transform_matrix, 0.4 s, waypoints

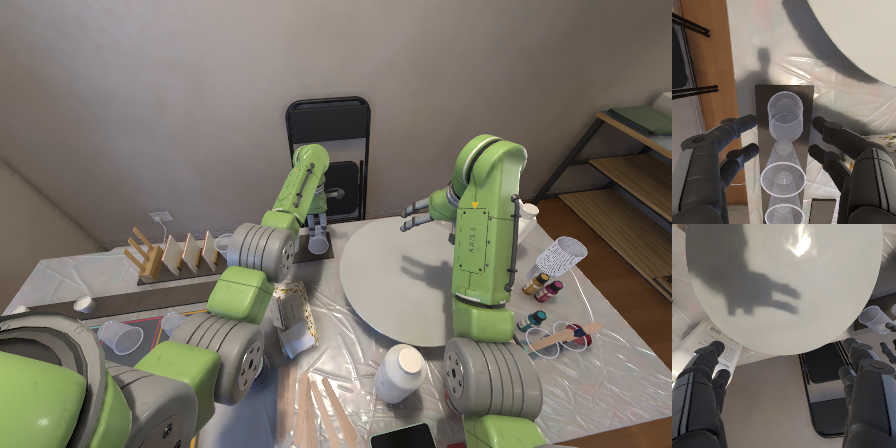R 553 -171 304, 34 2 -94, 0 100 2, 126, tips 18 -74 147, 18 74 147, -18 74 147, -18 -74 147. L 662 155 129, 0 0 -100, -96 -30 0, 60, tips 18 38 146, 18 -38 147, -18 -37 146, -18 37 147. Base. Camera 112 11 777, 65 9 -75, 14 -99 0
right matrix: -0.940 -0.003 0.341 0.553 0.004 1.000 0.018 -0.171 -0.341 0.018 -0.940 0.304; gripper: 0.126; thumb: 0.018 -0.074 0.147; index: 0.018 0.074 0.147; middle: -0.018 0.074 0.147; ring: -0.018 -0.074 0.147
left matrix: 0.296 -0.955 0.002 0.662 -0.955 -0.296 -0.002 0.155 0.002 -0.002 -1.000 0.129; gripper: 0.060; thumb: 0.018 0.038 0.146; index: 0.018 -0.038 0.147; middle: -0.018 -0.037 0.146; ring: -0.018 0.037 0.147
base: 0.000 0.000 0.000

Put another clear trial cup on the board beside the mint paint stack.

right matrix: -0.940 -0.003 0.341 0.553 0.003 1.000 0.017 -0.171 -0.341 0.017 -0.940 0.304
left matrix: 0.296 -0.955 0.002 0.659 -0.955 -0.296 -0.001 0.154 0.002 -0.001 -1.000 0.120; gripper: 0.041; thumb: 0.018 0.027 0.146; index: 0.018 -0.027 0.147; middle: -0.018 -0.026 0.146; ring: -0.018 0.026 0.147
